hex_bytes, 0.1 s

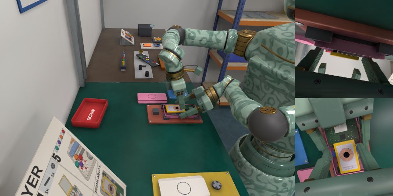R 156 473 689, 28 96 2, 6 0 -100, 54. L 159 508 688, -86 51 -6, 7 0 -100, 80. Base. Camera 1338, 2 56 83, 100 -4 0

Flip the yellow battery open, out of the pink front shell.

81080980980080080082B8008008008008008005DC800800800
